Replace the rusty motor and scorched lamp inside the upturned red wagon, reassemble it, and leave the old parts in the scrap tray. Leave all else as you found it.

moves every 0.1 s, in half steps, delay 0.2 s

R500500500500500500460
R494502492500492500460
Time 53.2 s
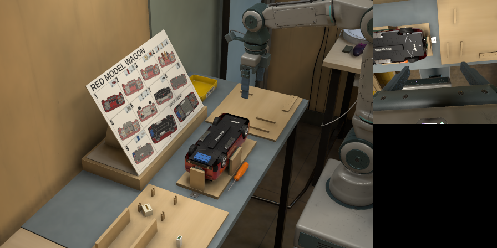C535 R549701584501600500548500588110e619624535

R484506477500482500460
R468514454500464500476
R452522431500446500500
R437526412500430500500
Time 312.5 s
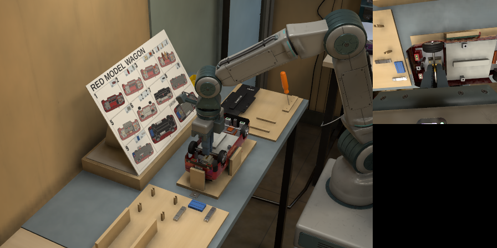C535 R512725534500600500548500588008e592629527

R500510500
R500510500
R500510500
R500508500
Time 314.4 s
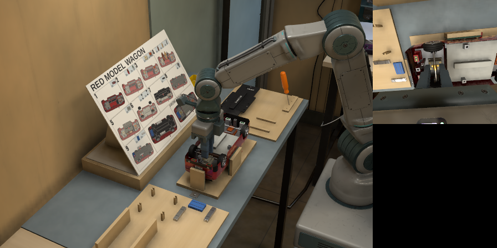C535 R512725534500600500547500588019e593629527

R512476544500480500500
R522492572500468500500
R531500601502456499500
R536500620503448500500
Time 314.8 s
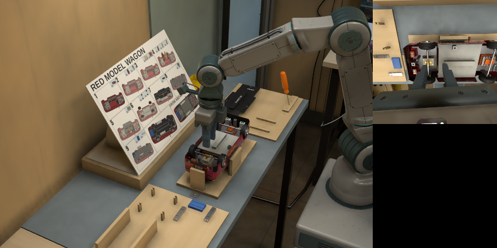C535 R515719543500600500534501594032e596628530

R539500628502442499500
R542500631502440499500
R540500632502440499500
R540504632502442499500
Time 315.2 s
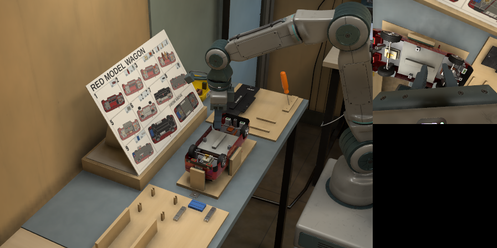C535 R523719569500600500494500600032e598627536

R539510631502442499500
R539520631503442500500
R538532629503442500500
R537544625502442499500
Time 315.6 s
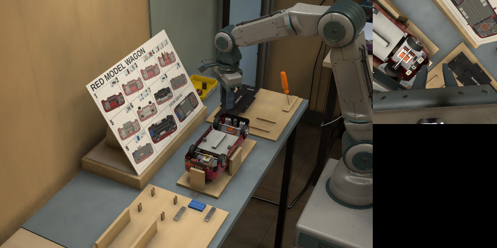C535 R531721597500600500454500589032e594629544

R537552622502444499500e458530562
R533554614502448499500
R529550600503454500500
R524542581501464502500
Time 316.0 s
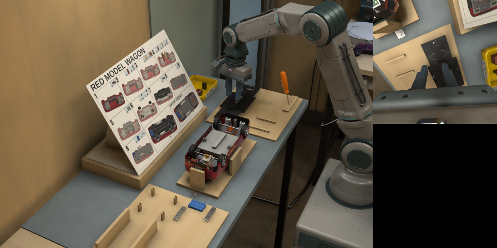C535 R539732623500600500423500563032e586635558

R517532553501476502500
R507524528502486499500
R502512509
hold
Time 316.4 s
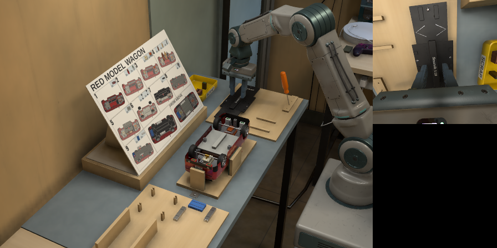C535 R543739635500600500412500547032e583640567

hold
hold
R500510500500502500500
R503520500
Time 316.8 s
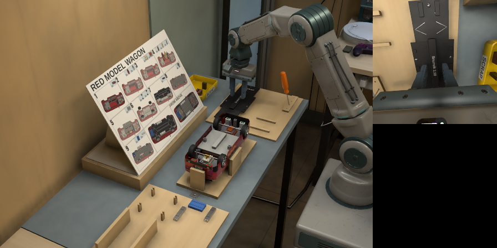C535 R543740635500600500412500547032e583640568

R503524500
R502520499
hold
R500504500
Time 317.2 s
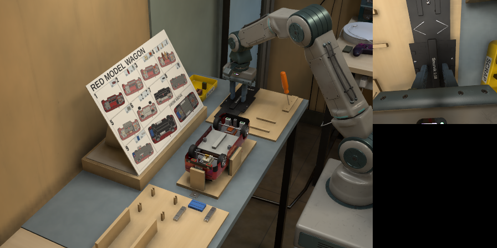C535 R543744635500600500412500547032e582641569

hold
R500500500498502501469
hold
R500500500500500500500
R500500500
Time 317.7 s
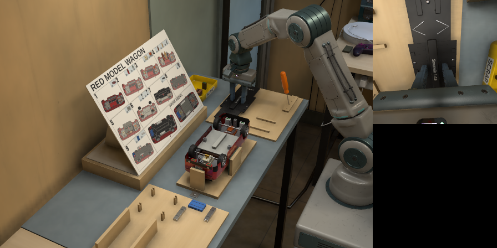C535 R543744635500600500412500548018e582642569

hold
hold
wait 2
R500486500
R500470497
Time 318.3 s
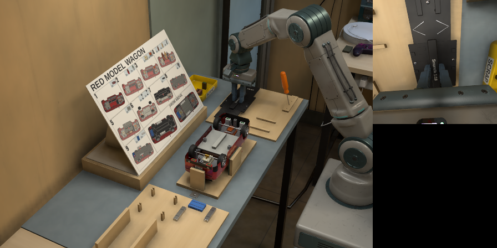C535 R543744635500600500412500548017e582642569

R496450488
R489434473
R479412455
R474402436
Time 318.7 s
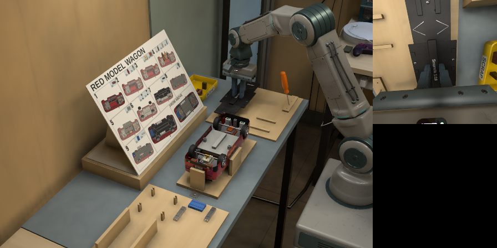C535 R543737634500600500412500548017e584640567

R464416414
R454440393
R447468381
R445486375
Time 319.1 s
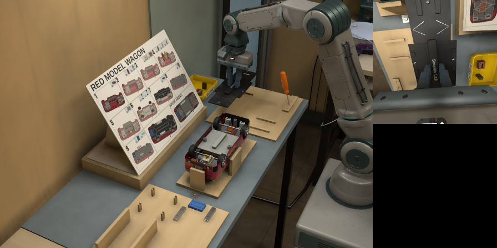C535 R535718616500600501412500548017e592632553

R445498372
R444500370
R444498373
R446498376e492498465
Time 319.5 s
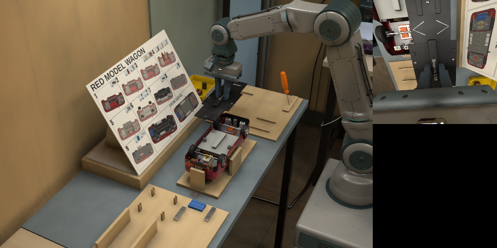C535 R523716589500600501412500548017e594629544

R451500385498498501500e489500468
R458500400
R469498430
R479498455
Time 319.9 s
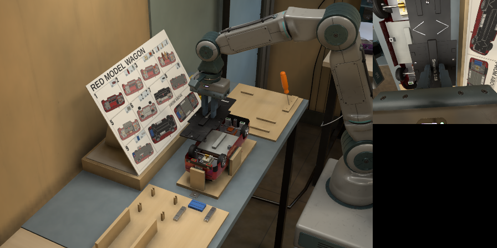C535 R513716564500600501412500547017e592629537

R490500478
hold
hold
hold
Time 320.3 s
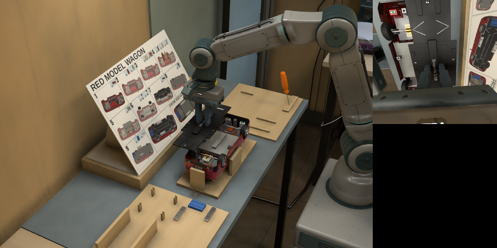C535 R510716558500600500412500547017e591629536

hold
R512500496
R524500488
R539502479500502500500
R548506474
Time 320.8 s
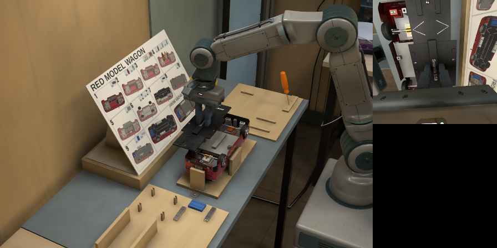C535 R511716558500600500412500547017e593629536

R544512478
R533516484
R518522491499500498500
R509520495
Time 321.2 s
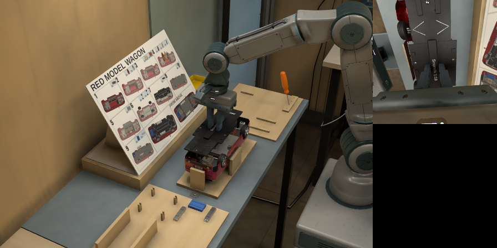C535 R520718553500600501412500548017e601626535

R502512499
R500504500
hold
hold
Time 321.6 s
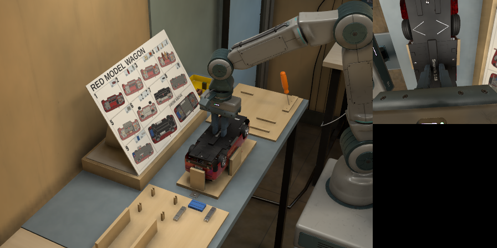C535 R522721552500600500412500548017e601627535

R500502500
R500506500
R500510500
R500512500
R500512500
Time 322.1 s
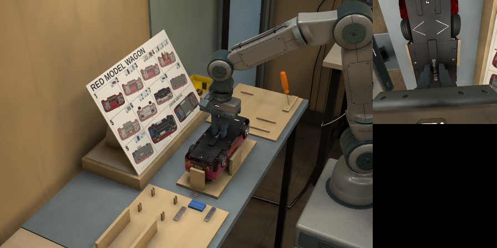C535 R522723552500600500412500548017e600627535

R500510500
R500508500
R500506500498500501500
R500500500500500500500
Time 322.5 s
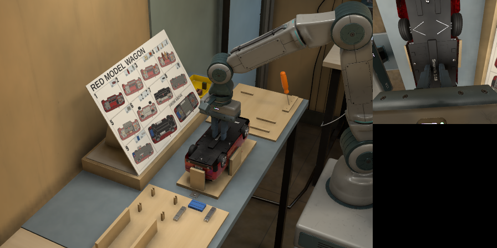C535 R522724552500600500412500548017e599627535

hold
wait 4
R500500500500500500514
hold
hold
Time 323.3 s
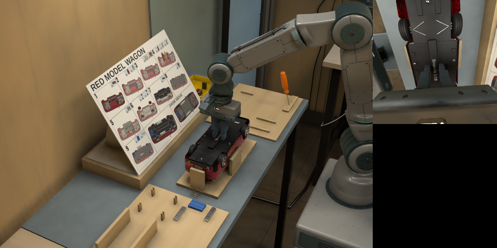C535 R522724552500600500412500548017e599627535

hold
R500498500
R501486502
R502472506498502501504
R512470518500510500500
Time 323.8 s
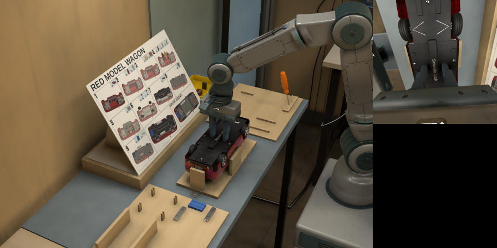C535 R522724552500600500412500548031e600627535

R523478535503518497500
R539482561505530496500
R554484585506542495500
R565484602505552493500
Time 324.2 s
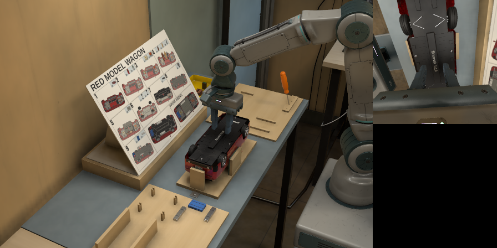C535 R525718557501600501417500556035e604626535

R570482608507556492500
R572482611507558492500
R575482612507558489500
R575482612504558489500
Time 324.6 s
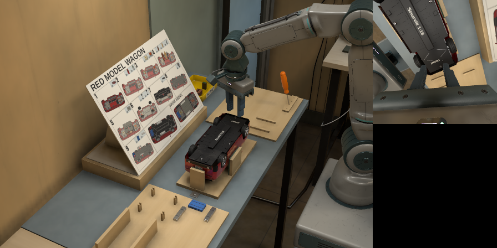C535 R539715579507600504444500583035e608625538

R574482610503558487500
R574480610503558487500
R572480609501558489500
R572482609501558489500
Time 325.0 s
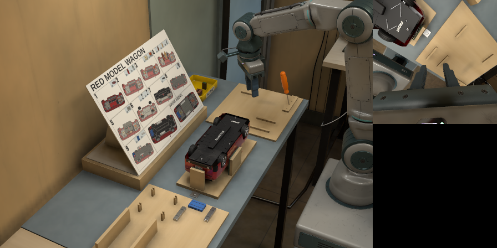C535 R555711602516599502484501599035e604626543

R571482607500558490500
R565482596500552490500
R558486584498546491500e456528556
R546502560499534493500
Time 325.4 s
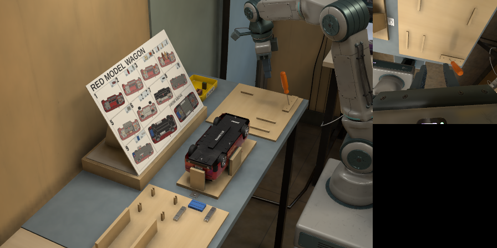C535 R570707625523597493526501597035e596631554

R534518539499522496500
R524528517499512498500
R513530503
R505520496
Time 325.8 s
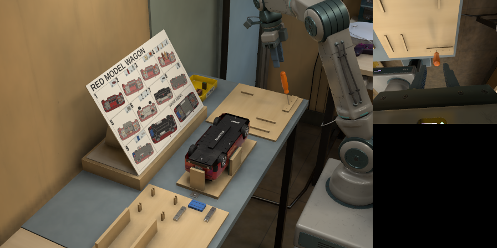C535 R579708636524596486547501588035e591635562

R502506499
hold
hold
R505510493502492499500
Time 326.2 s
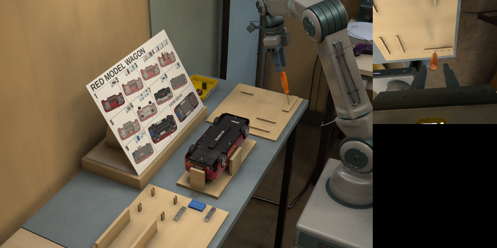C535 R580712636524596486548501588035e591635562

R508524488503486500500
R511536488503488500500
R512542493
R510540497
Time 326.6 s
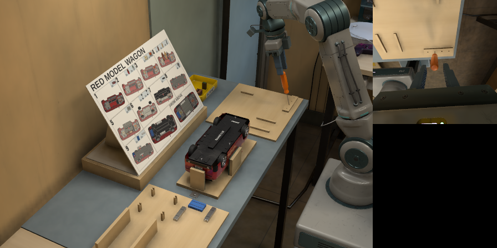C535 R582716634525596489542500591035e592634560

R509532498
R504518499
R502506499
hold
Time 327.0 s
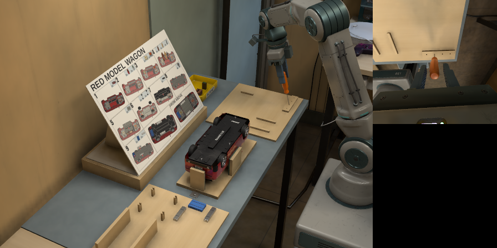C535 R583723634525596489541499591035e591634561

R500500500500500500465
hold
hold
hold
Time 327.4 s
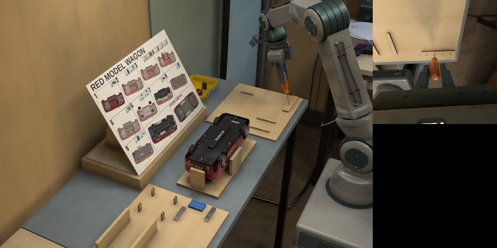C535 R583723634525596489541500591018e591634561

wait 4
R497486500
R492472499501494502500
R480466485500476503500
R468466470501452504500
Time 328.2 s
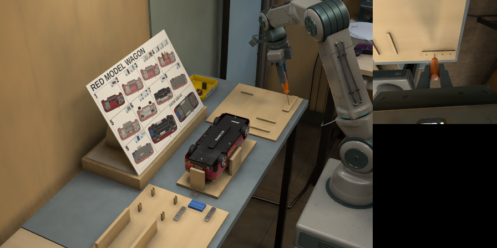C535 R583721634525596489541499591018e592633560

R453464448501424507500
R442462431500404510500
R433460423499392511500
R427460420496388511500
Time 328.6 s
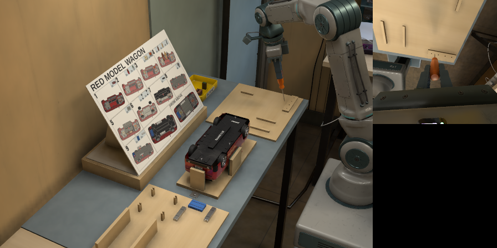C535 R577715628524597498509500600018e598630553

R428458417492388509500
R429458416491388508500
R429458416489386506500
R431460414488386504500
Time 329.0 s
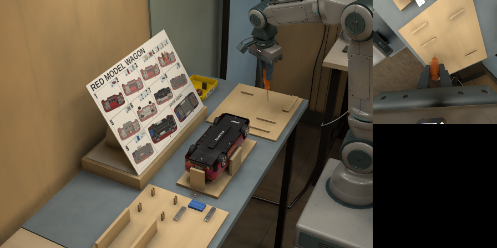C535 R560705609510599511427500568018e614624540

R430460413487388503500
R431462414487390500500
R441472424490400498500
R452484438492418496500
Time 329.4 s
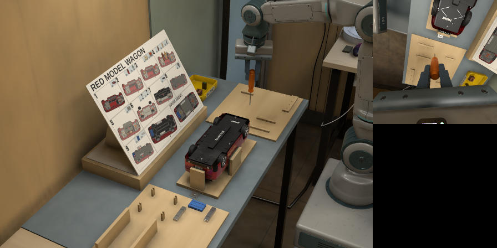C535 R545696590500600506400500492017e616624537

R469498458493446498500
R484512477496470498500
R495512491
R499504498
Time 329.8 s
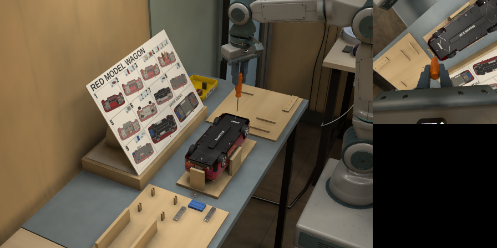C535 R536694579500600501418500443017e613624537

hold
hold
R498504501
R498508501498498501500
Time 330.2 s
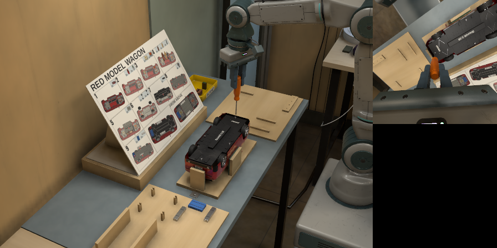C535 R536695578500600500419500441017e613624537

R498510501
R501510502500500500500
R501508502
R500508500
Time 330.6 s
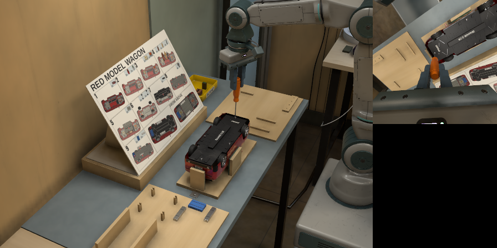C535 R536697579500600500420500441017e612624537

hold
hold
hold
R500506500500508500500
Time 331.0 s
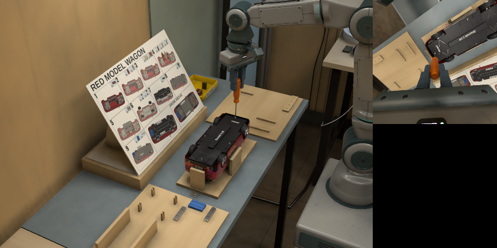C535 R536697579500600500420500441017e612624537

R500506500500550500500
R500506500500594500500
R502506499498618501500
R503506500498624501500
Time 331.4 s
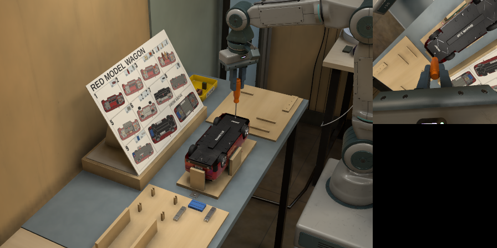C535 R536697579500600500404500471017e613624537

R500506500498624501500
R500506500499624498500
R500506500499624498500
R502506499498624501500
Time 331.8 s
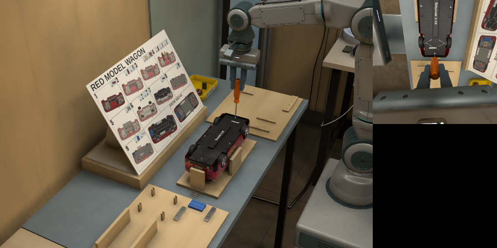C535 R536697578500600500412500547017e613624537

R502506499498624501500
R499506498498624501500
R499506498497624500500
R499506498497624500500
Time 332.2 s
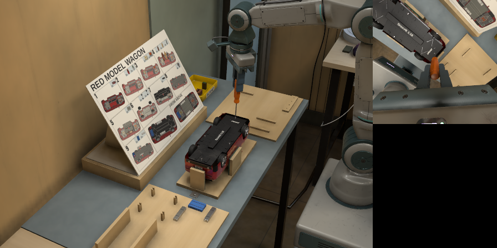C535 R536697578499600500482500598017e614624537

R499506498497624500500
R499506498497624500500
R499506498498626501500
R499506498498626501500
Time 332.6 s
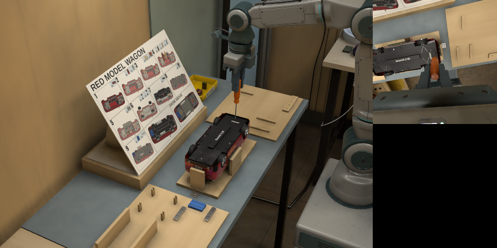C535 R536697578500600500573500568017e613624537

R497506500497624500500
R498506501497624500500
R498506501498624501500
R500506500498624501500
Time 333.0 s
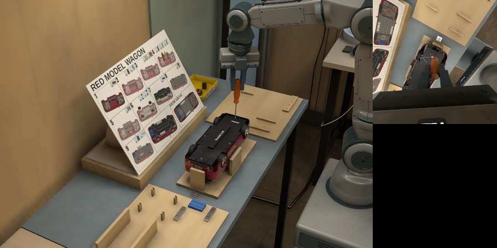C535 R536697578500600500599500484017e613624537

R498506501498624501500
R498506501497624500500
R498506501497624500500
R498504501498616501500
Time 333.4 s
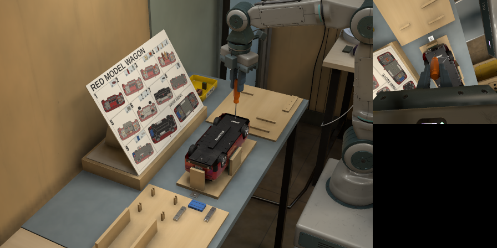C535 R536698578500600500549500413017e613624537

R500498500500574500500
R500492500500522500500
R499492498500456500500
R500494497500406500500
